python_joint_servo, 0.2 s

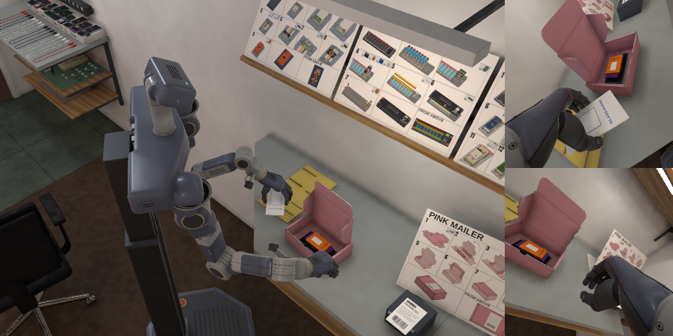R joints 2 16 40 109 38 -96 -56, 458 -303 174, 25 12 -96, 87 41 28, 11, tips 15 34 124, 21 59 126, 4 59 126, -12 60 121, -28 62 110. L joints 9 -8 -25 121 -3 -77 -2, 384 101 104, 0 0 -100, -96 27 0, 65, tips 15 -8 125, 21 -88 126, 4 -89 125, -13 -89 121, -28 -86 109. Torso joints 695. Base. Camera 139 -1238 1545, 9 73 -68, 99 -16 -5
right.servo_j([0.041, 0.280, 0.704, 1.899, 0.667, -1.674, -0.981])
right.gripper.move(0.011)
right.move_thumb(0.015, 0.034, 0.124)
right.move_index(0.021, 0.059, 0.126)
right.move_middle(0.004, 0.059, 0.126)
right.move_ring(-0.012, 0.060, 0.121)
right.move_little(-0.028, 0.062, 0.110)
left.servo_j([0.162, -0.145, -0.432, 2.120, -0.047, -1.338, -0.032])
left.gripper.move(0.065)
left.move_thumb(0.015, -0.008, 0.125)
left.move_index(0.021, -0.088, 0.126)
left.move_middle(0.004, -0.089, 0.125)
left.move_ring(-0.013, -0.089, 0.121)
left.move_little(-0.028, -0.086, 0.109)
torso.move(0.695)
base.move(0.000, 0.000, 0.000)

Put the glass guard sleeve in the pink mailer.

right.servo_j([0.040, 0.282, 0.703, 1.895, 0.665, -1.672, -0.981])
right.move_index(0.021, 0.059, 0.125)
right.move_middle(0.004, 0.059, 0.125)
right.move_little(-0.028, 0.063, 0.110)
left.servo_j([0.023, -0.071, -0.656, 2.065, -0.355, -1.443, 0.482])
left.gripper.move(0.050)
left.move_thumb(0.016, -0.023, 0.124)
left.move_index(0.020, -0.079, 0.126)
left.move_middle(0.004, -0.085, 0.125)
left.move_ring(-0.012, -0.088, 0.121)
left.move_little(-0.028, -0.087, 0.110)
